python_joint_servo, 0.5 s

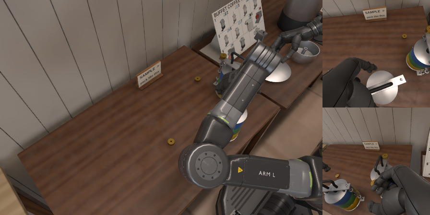R joints 69 74 -41 135 96 -60 78, 359 -139 271, -17 74 -65, 98 7 -17, 20, tips 15 29 124, 21 65 125, 4 64 125, -12 65 121, -27 68 110. L joints 108 46 -74 123 96 -95 111, 371 98 266, -26 -43 -86, -84 -34 42, 96, tips 15 12 123, 24 -104 125, 6 -106 125, -10 -40 66, -22 -39 59. Torso joints 247. Base. Camera 181 647 883, 43 -40 -81, -70 -72 -1
right.servo_j([1.197, 1.290, -0.724, 2.363, 1.676, -1.054, 1.362])
right.gripper.move(0.020)
right.move_thumb(0.015, 0.029, 0.124)
right.move_index(0.021, 0.065, 0.125)
right.move_middle(0.004, 0.064, 0.125)
right.move_ring(-0.012, 0.065, 0.121)
right.move_little(-0.027, 0.068, 0.110)
left.servo_j([1.885, 0.796, -1.289, 2.155, 1.684, -1.653, 1.933])
left.gripper.move(0.096)
left.move_thumb(0.015, 0.012, 0.123)
left.move_index(0.024, -0.104, 0.125)
left.move_middle(0.006, -0.106, 0.125)
left.move_ring(-0.010, -0.040, 0.066)
left.move_little(-0.022, -0.039, 0.059)
torso.move(0.247)
base.move(0.000, 0.000, 0.000)

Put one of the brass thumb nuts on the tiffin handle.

right.gripper.move(0.021)
right.move_thumb(0.015, 0.029, 0.125)
left.servo_j([1.867, 0.748, -1.292, 2.077, 1.621, -1.620, 1.818])
left.gripper.move(0.079)
left.move_thumb(0.015, -0.004, 0.125)
left.move_index(0.024, -0.094, 0.125)
left.move_middle(0.006, -0.096, 0.125)
left.move_ring(-0.010, -0.040, 0.065)
